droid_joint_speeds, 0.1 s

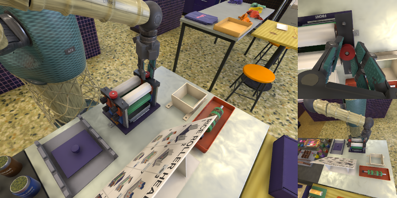R joints 126 21 63 107 -60 -70 108, 649 45 1033, 0 0 -100, 59 81 0, 28. Torso joints 582. Base. Camera 914 -418 1432, -32 60 -73, 86 51 5

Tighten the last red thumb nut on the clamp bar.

[0.28, -0.15, -0.36, 0.01, 0.28, 0.30, 1.89, 1.00, 0.008, 0.000, 0.000, 0.00]
